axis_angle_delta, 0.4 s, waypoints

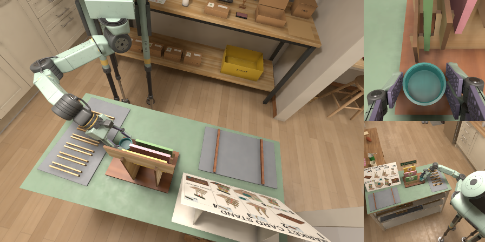R 758 12 73, 27 61 -74, 91 -41 -1, 55. Base. Camera 1077 134 762, -49 17 -85, 16 98 10

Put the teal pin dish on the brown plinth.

position: 0.0 0.0 -1.5; gripper: 5.1
base: 0.0 0.0 0.0
